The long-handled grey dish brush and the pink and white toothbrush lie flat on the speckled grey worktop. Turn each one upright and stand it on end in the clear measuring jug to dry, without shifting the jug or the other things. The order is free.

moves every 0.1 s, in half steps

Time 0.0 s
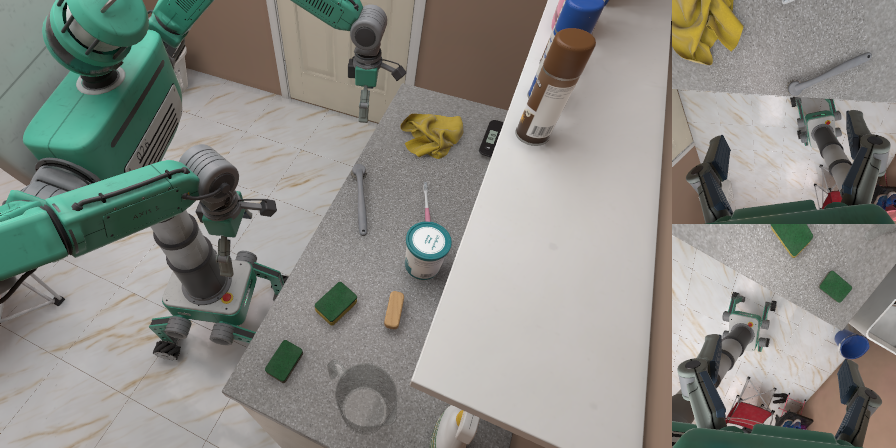C555 R446681370500600500485500401116e384605317 L515689483500600500485500401116e439601504

R497496503 L497498503
B501503500
B505510500
B510521500
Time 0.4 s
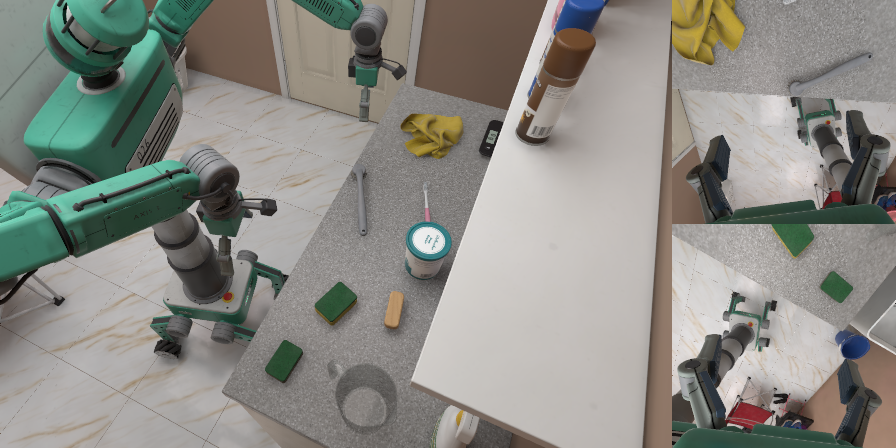C555 R447681371500600501485501401116e385605318 L516689484500600501485501401116e440601505

B515532500
B519542500
B523550500
B526556500
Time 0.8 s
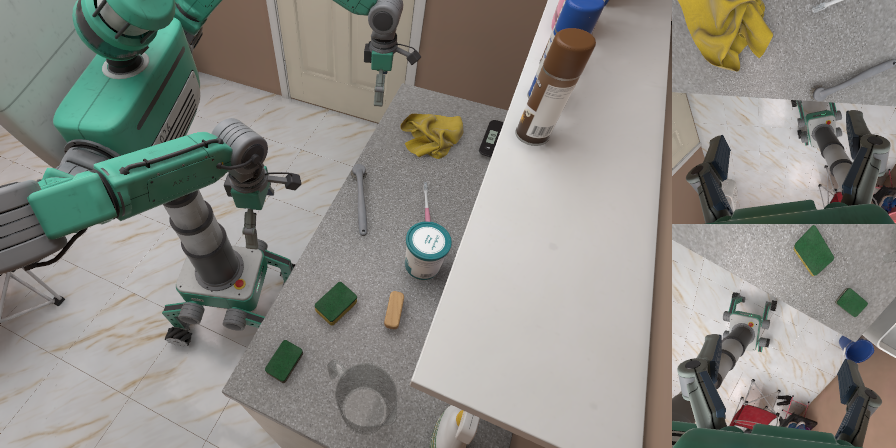C555 R458681388500600500485500401116e395604334 L528689501500600500485500401116e450601521

B528561500
B529563500
B530563500
B530561500
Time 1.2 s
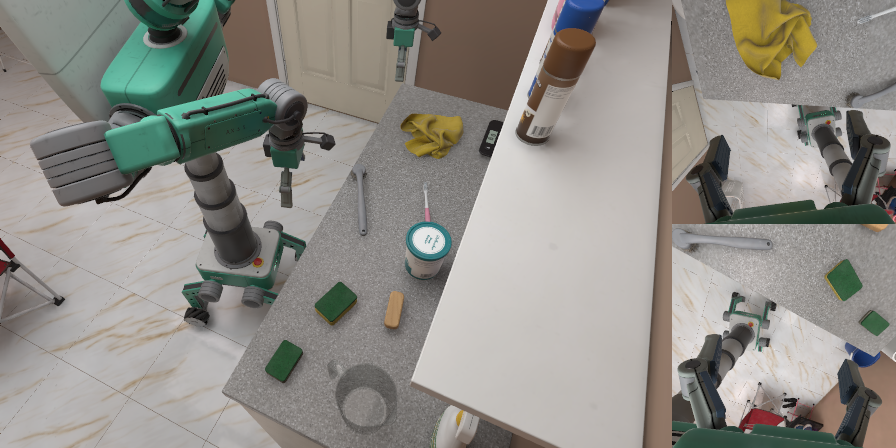C555 R474681413500600500485500401116e410604357 L544689526500600500485500401116e466601544

B528559500
B525554500
B522548500
R495498498 L495494498 B519539500
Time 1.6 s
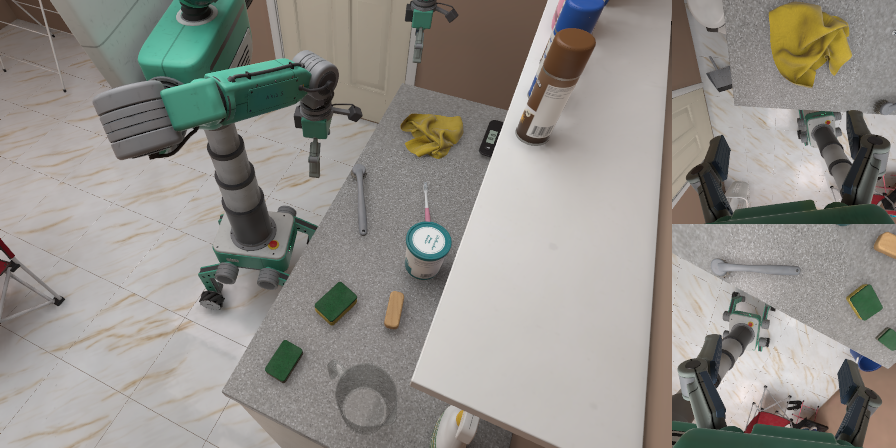C555 R488681433500600500485500401116e423605376 L557689546500600500485500401116e479601563

B514530500
B509520500
hold
hold
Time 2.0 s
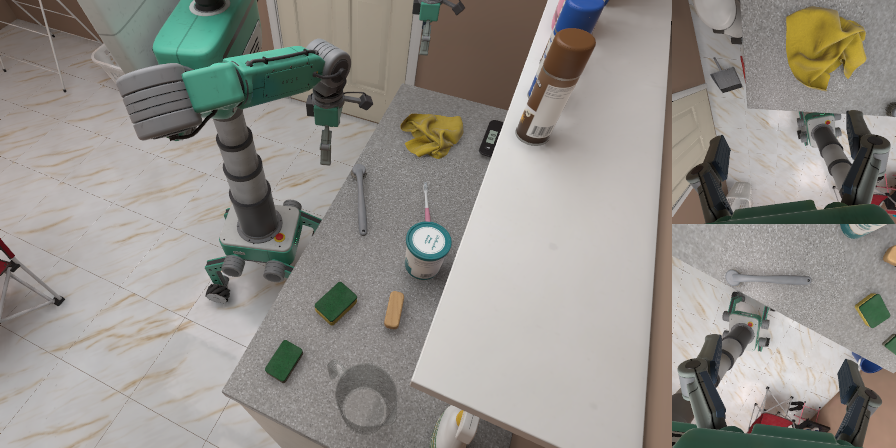C555 R492681440500600500485500401116e429605384 L562690552500600500485500401116e485601571

hold
hold
hold
hold
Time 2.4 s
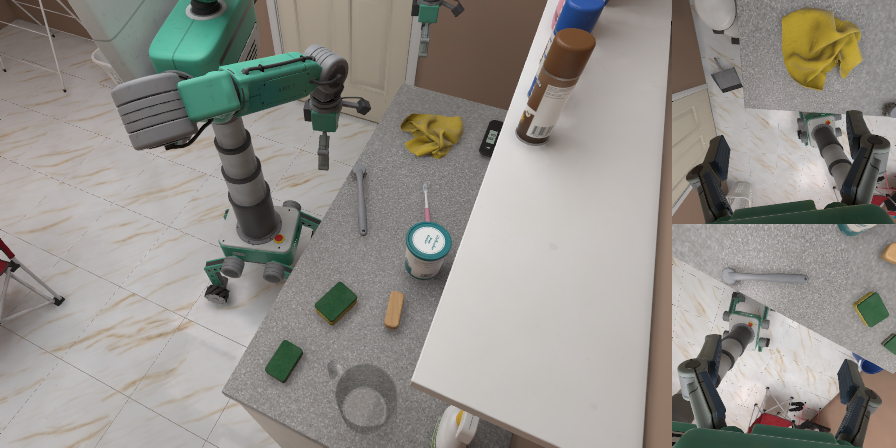C555 R492682437500600500485500401116e429605384 L561689550500600501485501401116e485601571

hold
hold
hold
hold
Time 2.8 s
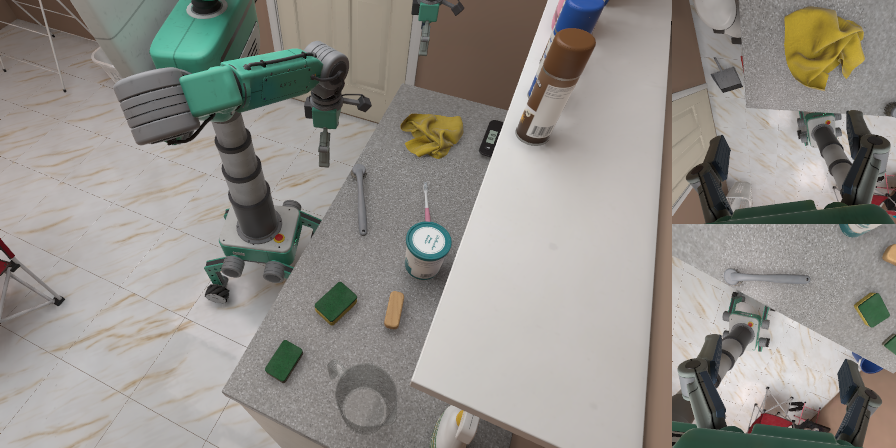C555 R492681438500600500485500401116e429605385 L561689551500600500485500401116e485601572

hold
R512478504497490503460
R528458506494480507460
R547442512493472509460
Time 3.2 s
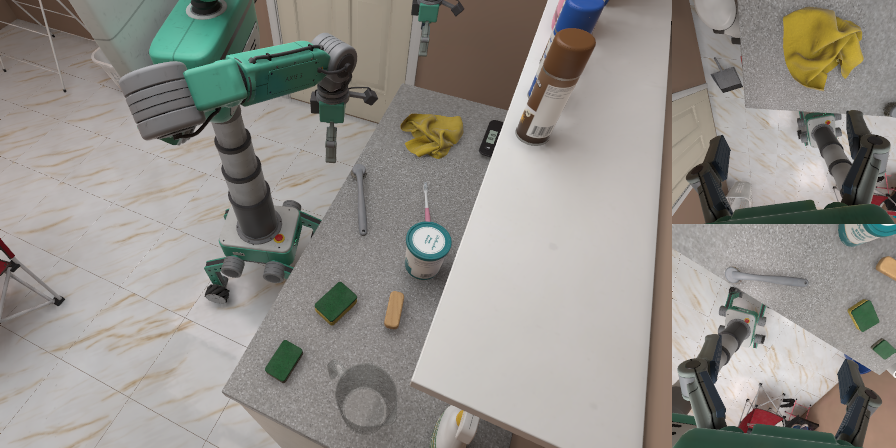C555 R496676438497600498494497400112e431603387 L561689550500600500485500401116e485601572

R559440514491466510500
R570446516489464511460e571496556
R579458517490464512463e580504559 L498498505
R585478515490462512500e586514563
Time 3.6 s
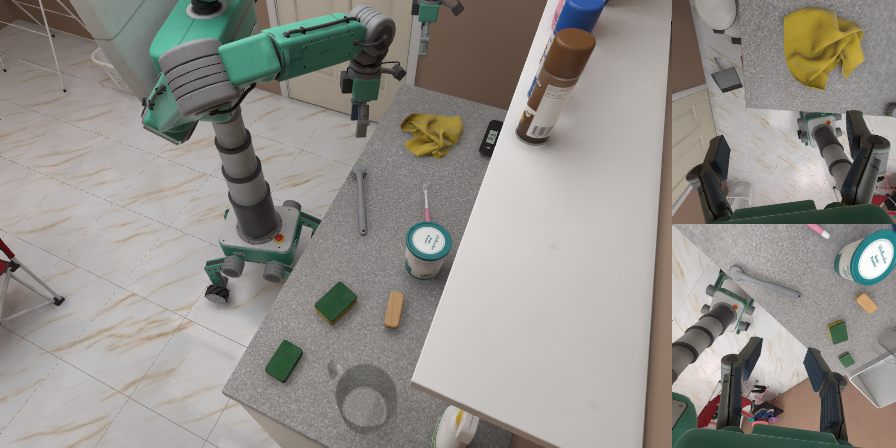C555 R511666441490599490519492402042e444602398 L561689551500600500485500401116e485601572

R587498514489462511500e588522567
R583522515489462511500e587532565
R579538515489462511500e584540562
R573552511489462511500e579548560
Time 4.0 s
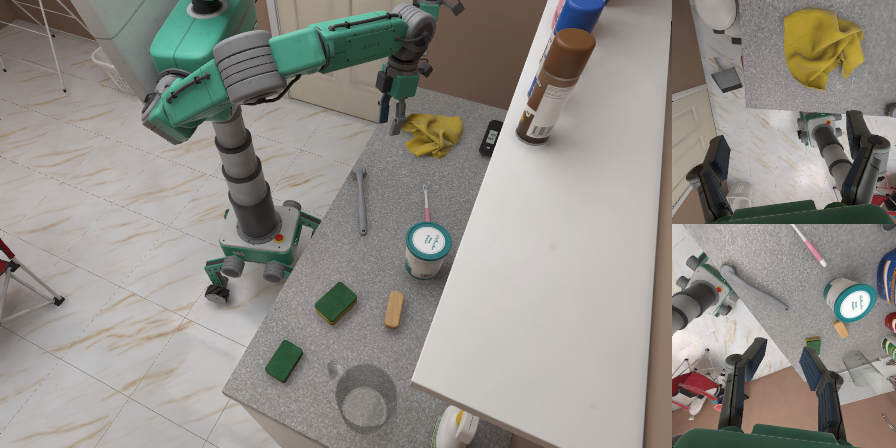C555 R528672443485597479546488412042e461607411 L561689551500600500485500401116e485601572

R566562509489462511500e573554556
R557568510489464511500e565558552
R553572510488464509500
R548578507488462509500
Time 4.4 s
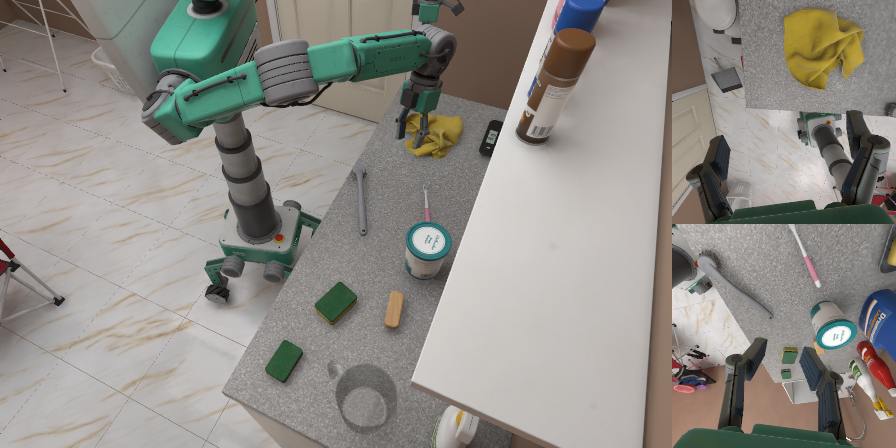C555 R541686445484593468568487428042e474618422 L561689551500600500485500401116e485601572

R543580507491462510500
R540582504491462510500
R537584503489462511500e542574542
R536584504489462511500
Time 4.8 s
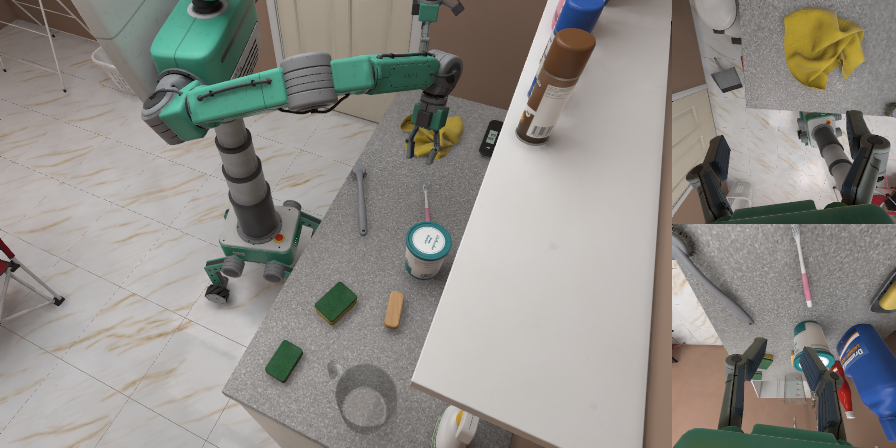C555 R550704446486590458586490449042e483630430 L561689551500600500485500401116e485600572

R532586505489462511500
R529586504490462508500
R527586503490462508500
R524584501489462511500
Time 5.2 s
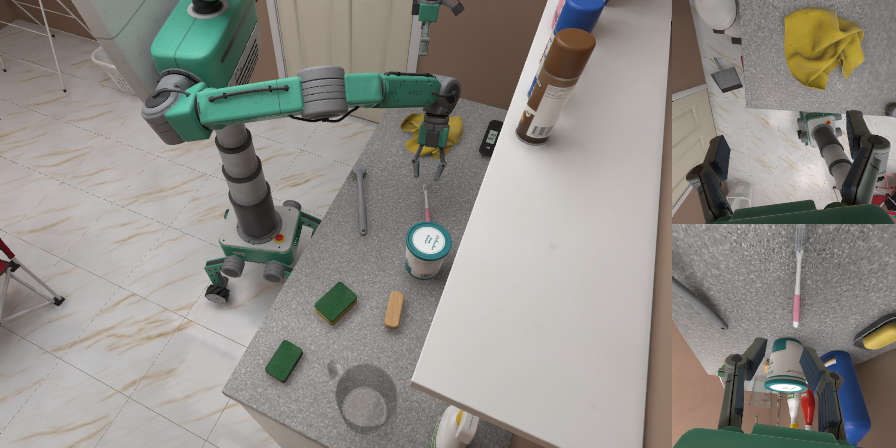C555 R556722447491586449596495474042e488643439 L561689551500600500485500401116e485600572

R522582502489464511500e515578539
R519570504492468507500e513572529
R513556501494476507500
R506530500497486503500
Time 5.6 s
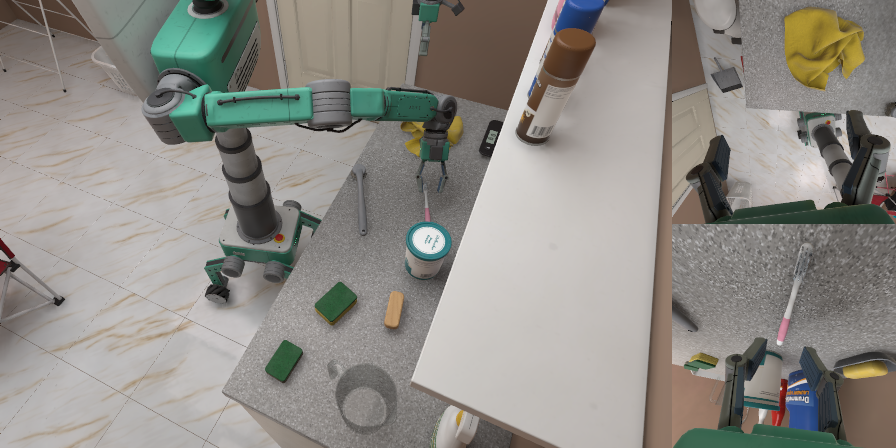C555 R560736448496582443600501494042e491656445 L561689551500600500485500401116e485600572

hold
hold
R495496498
hold
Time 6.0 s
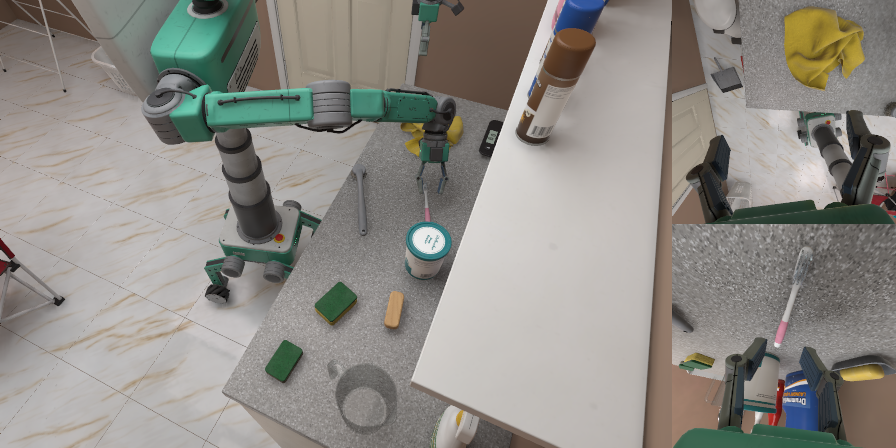C555 R561736448497582443600500495042e491657445 L561689551500600500485500401116e485600572

hold
R496496500
R493494498
hold
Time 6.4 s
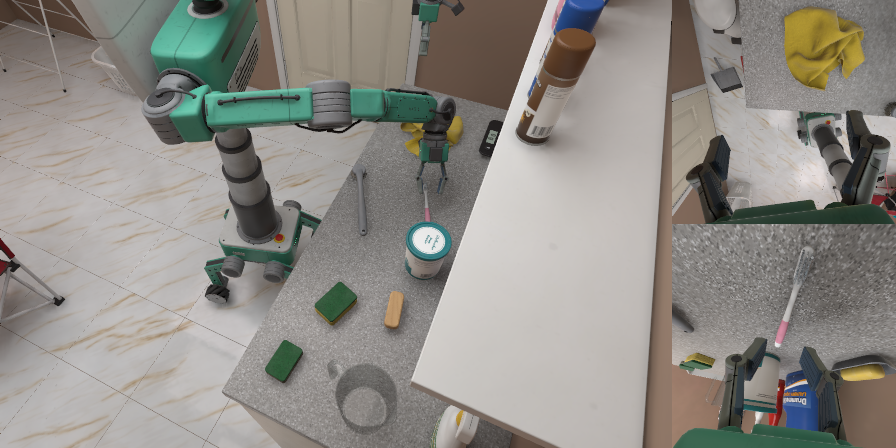C555 R560736448497582443600500495042e491657445 L561689551500600500485500401116e485600572

hold
R496496500
hold
R496508500
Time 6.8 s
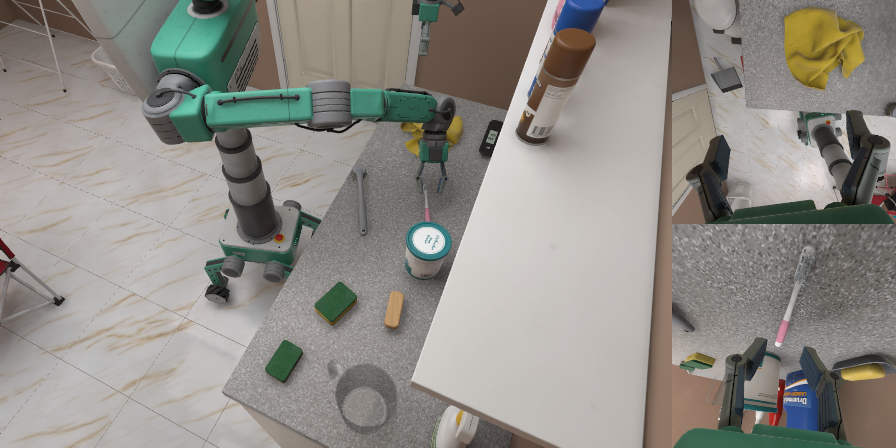C555 R560736448497582443600500495042e491656445 L561689551500600500485500401116e485600572

R496532500
R496552501
R496558501
R497548499499502498500
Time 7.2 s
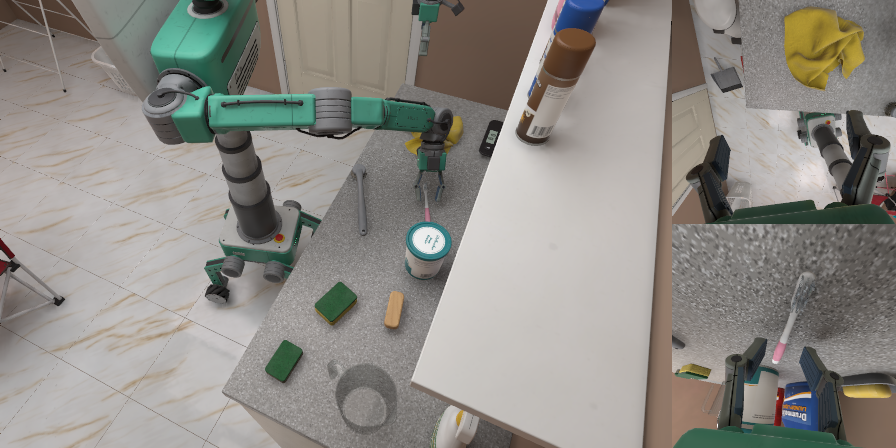C555 R560747448497582443600501495042e491663447 L561689551500600500485500401116e485600572

R496532500
R496518500
hold
hold
